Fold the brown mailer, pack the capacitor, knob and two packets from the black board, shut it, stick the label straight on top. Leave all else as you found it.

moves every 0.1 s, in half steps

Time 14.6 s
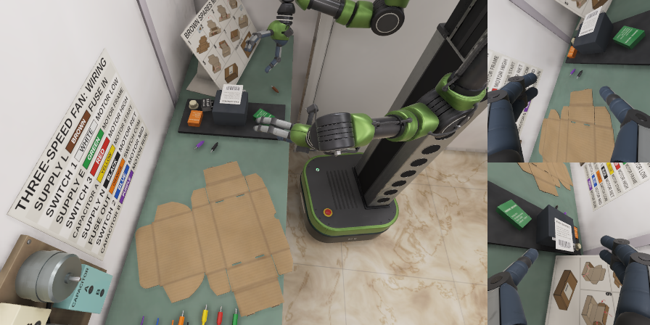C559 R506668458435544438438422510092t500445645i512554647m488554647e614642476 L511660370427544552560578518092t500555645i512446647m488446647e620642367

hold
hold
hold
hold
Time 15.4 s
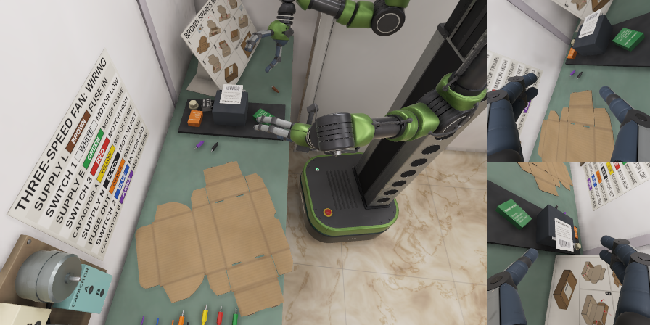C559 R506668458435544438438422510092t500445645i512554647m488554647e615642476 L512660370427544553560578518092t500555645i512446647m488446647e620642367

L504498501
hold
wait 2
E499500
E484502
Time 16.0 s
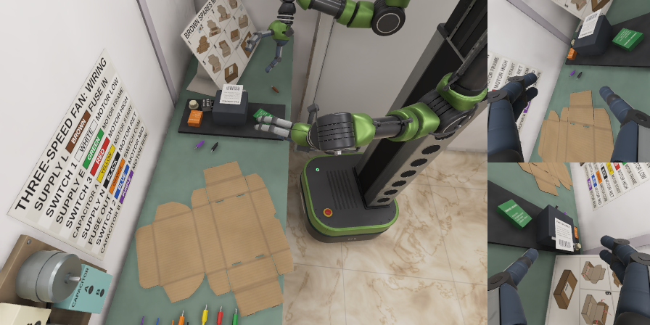C559 R506668458435544438438422510092t500445645i512554647m488554647e615642476 L512660370427544553560578518092t500555645i512446647m488446647e620642368

E456506
E423511
E400514
E395515
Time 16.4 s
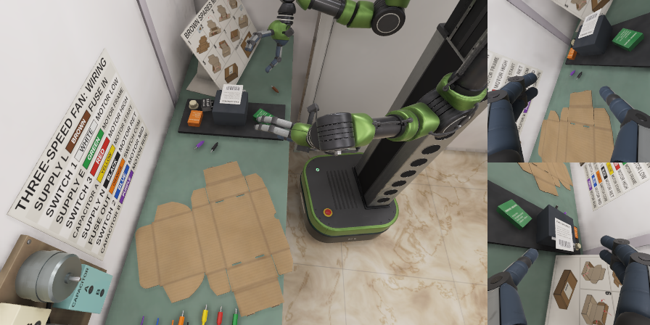C559 R506668458435544438438422510092t500445645i512554647m488554647e615642476 L512660370427544553560578518092t500555645i512446647m488446647e620642367

E411513
E442508
hold
hold
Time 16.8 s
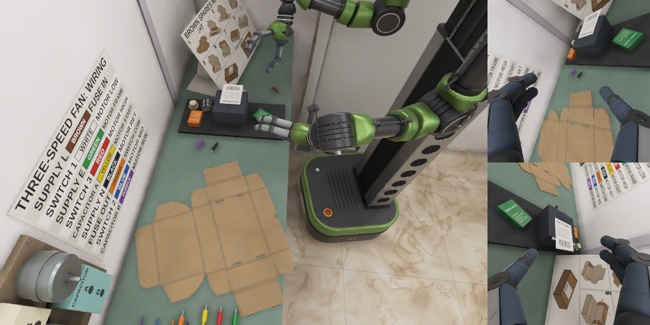C559 R506668458435544438438422510092t500445645i512554647m488554647e615642476 L512660370427544553560578518092t500555645i512446647m488446647e620642368

hold
hold
hold
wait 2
B500504499
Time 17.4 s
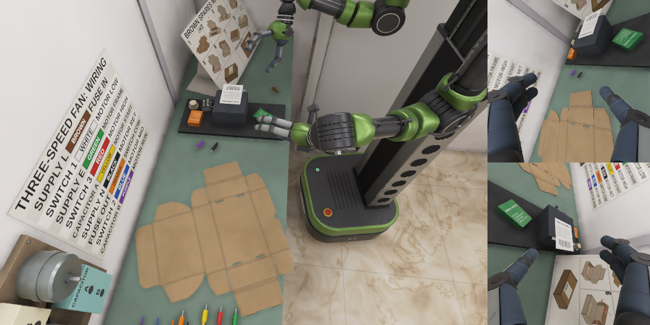C559 R506668458435544438438422510092t500445645i512554647m488554647e615642476 L512660370427544553560578518092t500555645i512446647m488446647e620642368

B499511498
B499519496
B499527493
L503500490 B499535491
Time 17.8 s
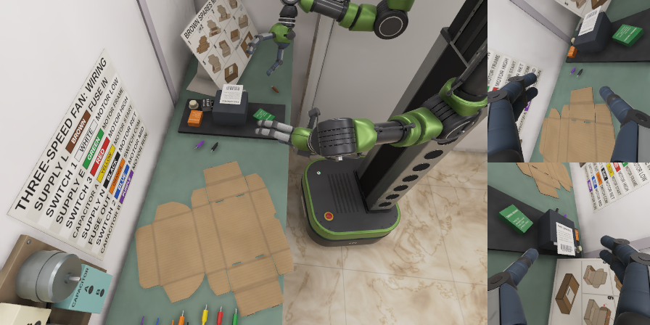C559 R507668455434544439438422511092t500445645i512554647m488554647e616642468 L512660366428544553560578517092t500555645i512446647m488446647e621642360

B498542490
B498548489
B498553488
B498558487
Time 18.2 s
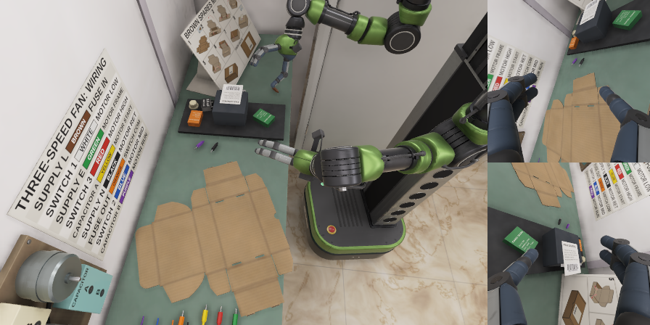C559 R511668436432544441438422513092t500445645i512554647m488554647e620642448 L512660348430544556561578515092t500555645i512446647m488446647e620642340

B497561486
B497564485
B498566485
B498567485
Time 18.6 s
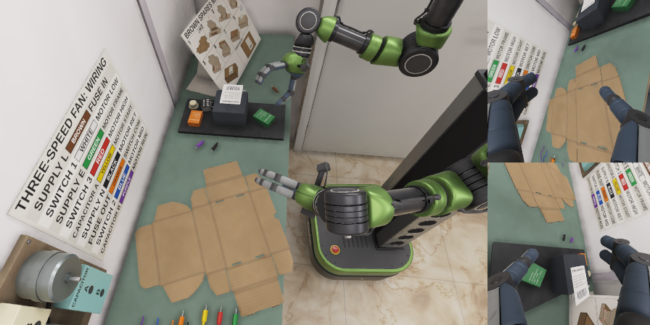C559 R514668413429544444439422516092t500445645i512554647m488554647e624642421 L512660325432544559561578512092t500555645i512446647m488446647e619642312

B498566485
B498564485
B498562485
B497559486
